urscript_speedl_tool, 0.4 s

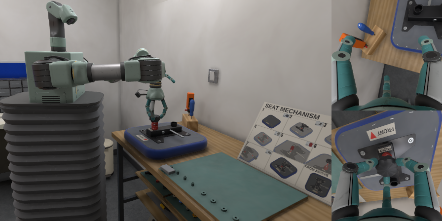R -46 319 1169, 0 100 0, 23 0 97, 46, tips 0 -31 146, 27 15 146, -27 16 146. L -16 213 1456, 54 81 -23, -37 -1 -93, 142, tips 0 82 147, 71 -41 147, -71 -41 147. Base. Camera 479, 1 24 97, 100 -3 0

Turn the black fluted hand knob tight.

speedl(in_tool([0.000, 0.000, 0.000, 0.00, 0.00, 0.00]), a=5) # right
rq_move(171) # right
set_thumb([0.000, -0.033, 0.010]) # right
set_index([0.034, 0.019, 0.010]) # right
set_middle([-0.037, 0.019, 0.012]) # right
speedl(in_tool([0.000, 0.000, 0.000, 0.00, 0.00, 0.00]), a=5) # left
rq_move(0) # left
set_thumb([0.000, 0.000, 0.000]) # left
set_index([0.000, 0.000, 0.000]) # left
set_middle([0.000, 0.000, 0.000]) # left
set_base([0.000, 0.000, 0.000])
